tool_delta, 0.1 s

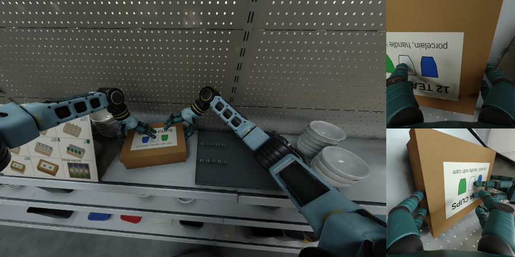R -76 417 445, -65 75 -10, -75 -66 -11, 99, tips 18 -57 131, 19 58 131, -19 58 131, -19 -57 131. L -261 444 417, 15 99 2, -98 15 -15, 112, tips 19 63 129, 19 -81 123, -19 -81 123, -19 63 129. Base. Head -8 42. Camera 524, 0 67 74, 100 0 0

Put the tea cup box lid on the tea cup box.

R500500500500500500499t501500500i500499501m500500500r500502500 L501500501500500500500t500497501m500500500r500496501
